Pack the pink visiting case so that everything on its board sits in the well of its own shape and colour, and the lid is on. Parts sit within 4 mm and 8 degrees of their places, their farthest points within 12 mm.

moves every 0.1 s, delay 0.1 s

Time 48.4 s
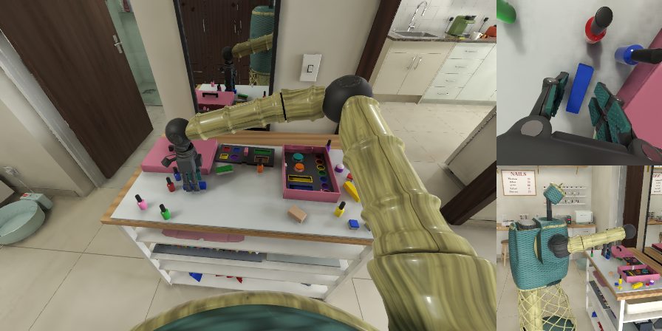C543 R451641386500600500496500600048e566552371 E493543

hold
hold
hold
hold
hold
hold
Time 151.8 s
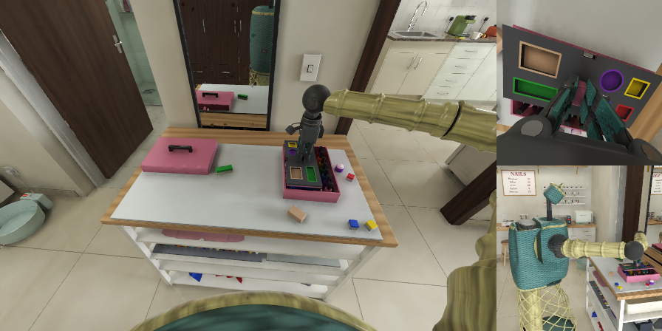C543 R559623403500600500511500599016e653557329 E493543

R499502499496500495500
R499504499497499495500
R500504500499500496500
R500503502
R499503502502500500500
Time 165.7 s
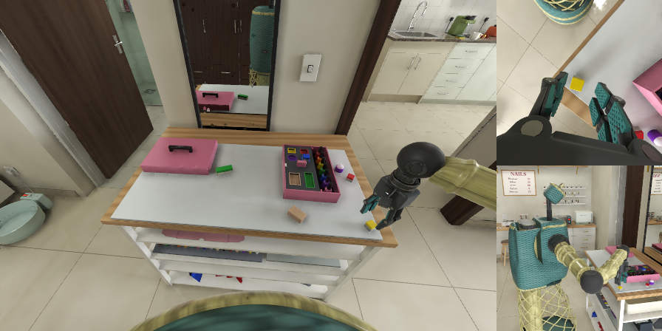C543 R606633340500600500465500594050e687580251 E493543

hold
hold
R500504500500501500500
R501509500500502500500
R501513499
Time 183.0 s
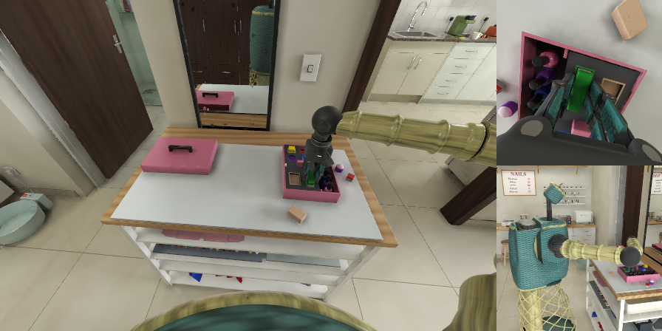C543 R564631384500600500401500513030e663562318 E493543

hold
hold
hold
R499495500
R500489500
R503483501500501500500
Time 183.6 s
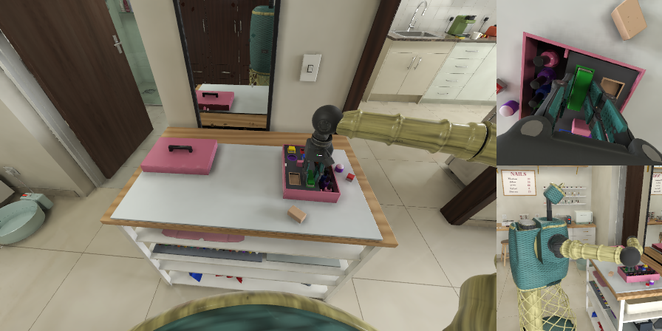C543 R564629384500600500401500513030e663562318 E493543

R509481502500503500516
R523485505500508500500
R536491509500512500500
R545496511500515500500
R549499512500517499500e516509475
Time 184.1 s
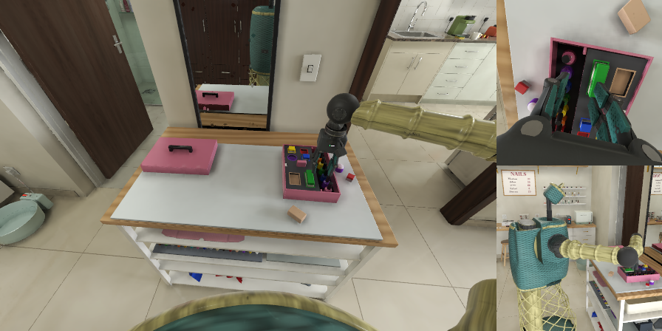C543 R576622387500600500403500526046e667560311 E493543

R550500513500517499500e515509475
R549502513500516500500e513508477
R547506512500516500500e511509480
R543511511500515499500
R532517508500511499500
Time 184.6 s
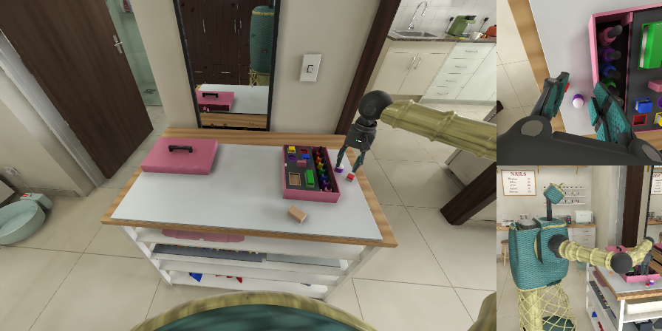C543 R603624393499600500416499555046e674565298 E493543

R521519505500507499500
R510516502501504499500
R503511501
hold
R499501500
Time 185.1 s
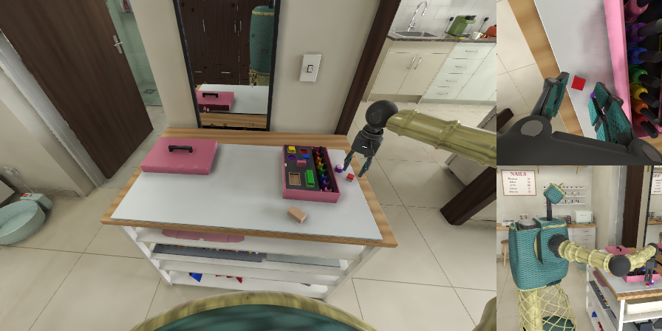C543 R611632395500600500422500563046e676568295 E493543

hold
hold
R499503499500501500491
R500508499500502500500
R500513499500503500500
R500515499
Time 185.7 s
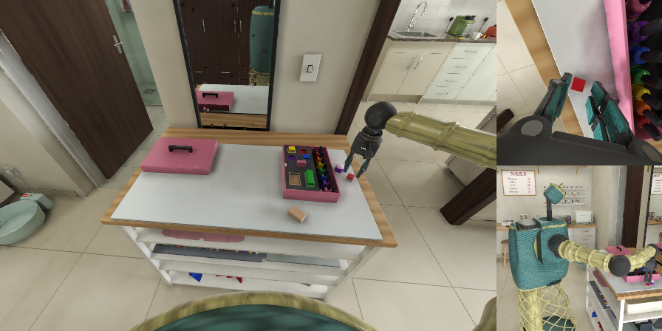C543 R611634395500600500423500564037e676568295 E493543

R500514500500501500500
R500512500
R499508499
R499505499
hold
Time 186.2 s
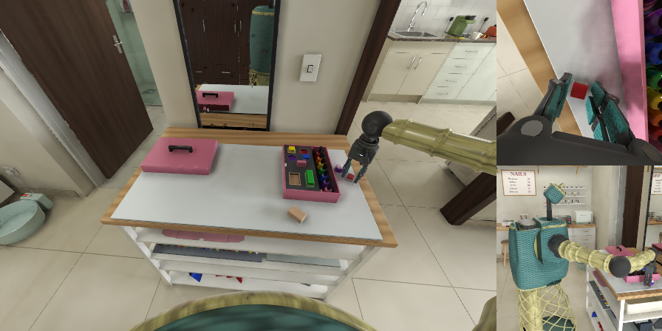C543 R612641395500600500424500565037e676569295 E493543

hold
R499499500500500500482
hold
hold
hold
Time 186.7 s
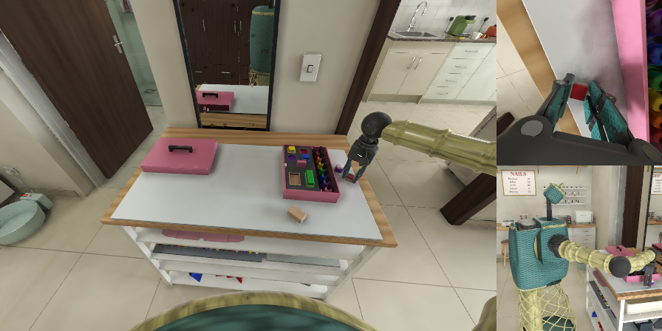C543 R611642395500600500424500565025e676569295 E493543

hold
R500499500500500500493
hold
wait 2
R499494500
R498487500
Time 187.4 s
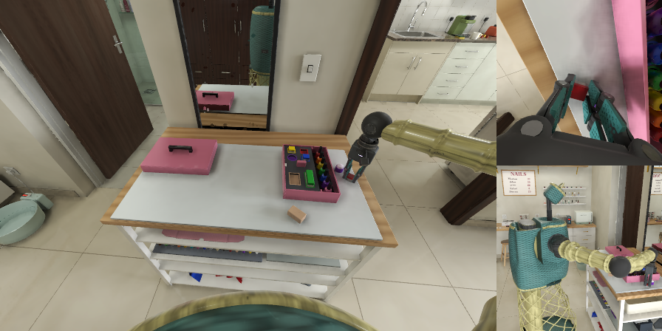C543 R612642395500600500424500565025e676569295 E493543

R496478501500499500500
R494470504500498500500
R487464510500495500500
R478462515500492499500
R469468521500488499500e483488531
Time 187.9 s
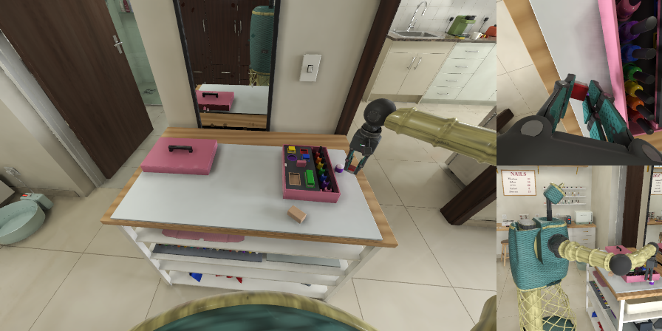C543 R609629397500600500422499562025e675566297 E493543

R464477526499486500500
R461487529500485500500
R460494530500484500500
R459498529500484500500
R458501529501484500500
